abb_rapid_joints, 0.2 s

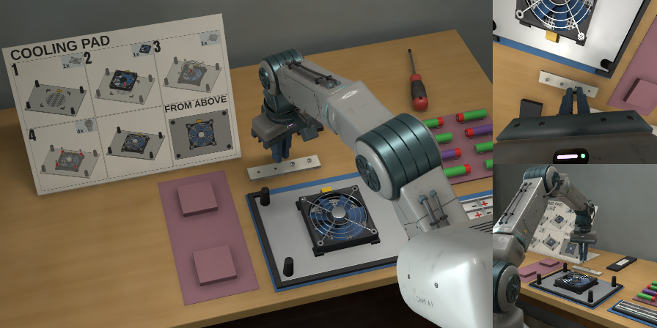R joints -40 51 -11 66 9 63 -12, 602 360 64, 1 0 -100, -65 76 -1, 7. Torso joints 453. Base. Camera -353 355 1181, 64 5 -77, 7 -100 -1
MoveAbsJ [-39.7,51.3,-11.4,65.9,9.4,63.2,-12.5], vmax, fine, tool0;
g_MoveTo 7.4;
Set_torso [452.8];
Set_base [0.0,0.0,0.0];

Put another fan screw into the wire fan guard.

MoveAbsJ [-36.0,45.2,-5.3,74.5,3.9,60.3,-36.5], vmax, fine, tool0;
g_MoveTo 0.4;
